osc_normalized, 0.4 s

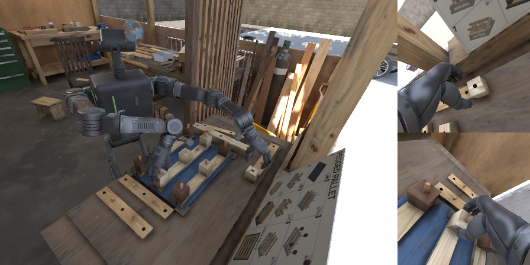R 526 -3 92, 0 -1 -100, 41 -91 1, 45, tips 15 18 124, 20 77 125, 4 77 125, -13 77 122, -27 74 109. L 689 400 109, -1 0 -100, -89 -45 0, 60, tips 15 -9 125, 21 -84 125, 4 -85 125, -13 -85 122, -28 -87 110. Base. Camera 1074 -198 726, -67 46 -58, 54 84 5

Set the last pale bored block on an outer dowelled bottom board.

[0.000, 0.000, 0.000, 0.000, 0.000, 0.000, 0.38, 0.000, 0.000, 0.000, 0.000, 0.000, 0.000, 0.000, 0.000, 0.000, 0.000, 0.000, 0.000, 0.000, 0.000, 0.000, 0.046, -0.083, -0.066, 0.001, 0.007, -0.101, -0.26, 0.000, 0.000, 0.000, 0.000, 0.000, 0.000, 0.000, 0.000, 0.000, 0.000, 0.000, 0.000, 0.000, 0.000, 0.000, 0.000, 0.000, 0.000]
